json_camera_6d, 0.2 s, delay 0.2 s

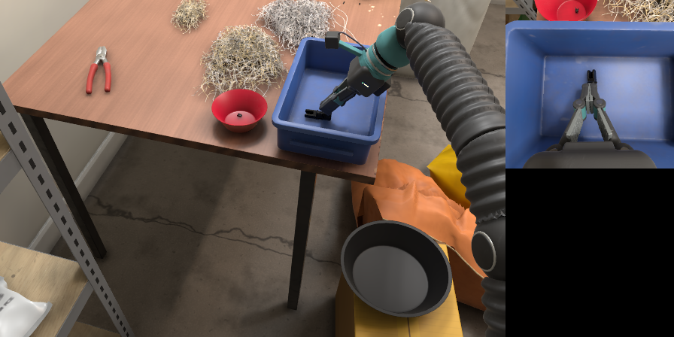R 153 -127 918, -53 46 71, 22 -73 64, 0. Camera 649, -1 -66 -75
{"arm": {"position": [0.153, -0.127, 0.918], "rotation": [-0.819, -0.497, -0.288, 0.220, -0.735, 0.642], "gripper": 0.000}}

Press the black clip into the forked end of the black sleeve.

{"arm": {"position": [0.153, -0.143, 0.907], "rotation": [-0.819, -0.496, -0.288, 0.220, -0.735, 0.641], "gripper": 0.030}}
